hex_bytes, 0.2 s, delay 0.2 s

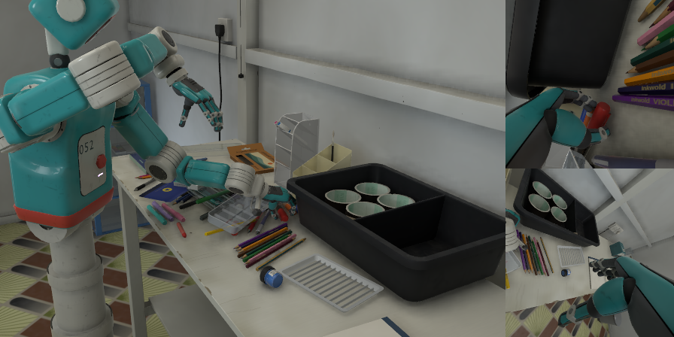R -100 249 938, 0 100 0, 96 0 -29, 63, tips 10 -8 81, 14 69 82, 3 70 83, -8 70 80, -19 69 68. L 76 525 1129, 19 92 34, -95 26 -16, 29, tips 10 -12 82, 15 -50 83, 4 -50 83, -7 -26 43, -14 -26 39. Camera 541, 0 34 94, 100 0 0

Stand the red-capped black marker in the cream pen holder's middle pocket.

8007FA7FE8008008000008008008008008008008008008008008008008008008007F580B80A7E07D97F5CCF8007D380180183380180082A801800800800800800800
